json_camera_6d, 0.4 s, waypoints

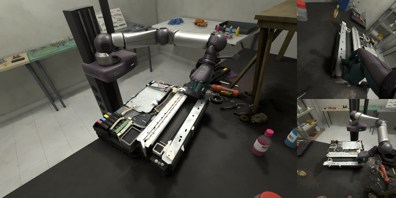R 259 -25 719, 15 83 53, -79 42 -44, 5, tips 18 32 107, 18 62 108, 7 43 74, -10 40 66, -22 39 60. Base. Camera 583, -11 -77 -63
{"arm": {"position": [0.259, -0.025, 0.719], "rotation": [0.589, 0.359, -0.724, -0.794, 0.422, -0.437], "gripper": 0.005, "thumb": [0.018, 0.032, 0.107], "index": [0.018, 0.062, 0.108], "middle": [0.007, 0.043, 0.074], "ring": [-0.010, 0.040, 0.066], "little": [-0.022, 0.039, 0.060]}, "base": [0.000, 0.000, 0.000]}

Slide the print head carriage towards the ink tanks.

{"arm": {"position": [0.258, -0.025, 0.719], "rotation": [0.765, 0.315, -0.562, -0.635, 0.511, -0.579], "gripper": 0.005, "thumb": [0.018, 0.032, 0.107], "index": [0.017, 0.062, 0.108], "middle": [0.007, 0.043, 0.074], "ring": [-0.010, 0.040, 0.066], "little": [-0.022, 0.039, 0.060]}, "base": [0.000, 0.000, 0.000]}
